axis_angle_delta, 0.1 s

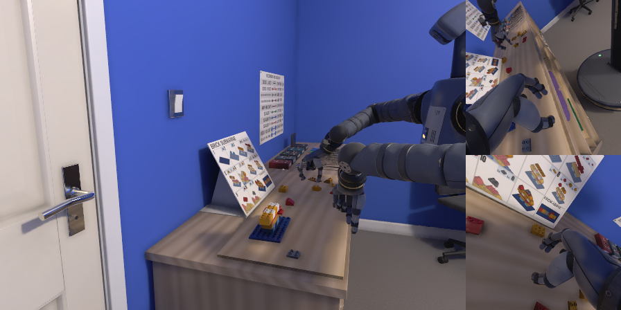R 459 -325 83, 1 0 -100, 91 -41 0, 52, tips 15 13 125, 23 80 126, 6 80 125, -10 40 66, -21 39 59. L 360 210 101, 0 0 -100, 7 100 0, 46, tips 15 -16 124, 23 -77 126, 6 -77 125, -10 -41 66, -22 -39 59. Base. Camera 496 1068 440, 21 -96 -18, -98 -21 -1

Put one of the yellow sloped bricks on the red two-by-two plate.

right position: -1.9 -5.3 -0.9; rotation: 0.00 0.00 -1.00 1.5; gripper: 5.1; thumb: 0.0 0.0 0.0; index: -0.1 0.0 0.0; middle: 0.0 -0.1 0.0; ring: 0.0 0.0 0.0; little: 0.0 0.0 0.0
left position: 0.0 0.0 0.0; gripper: 4.6; thumb: 0.0 0.0 0.0; index: 0.1 0.0 0.0; middle: 0.0 0.0 0.0; ring: 0.0 0.0 0.0; little: 0.0 0.0 0.0
base: 0.0 0.0 0.0
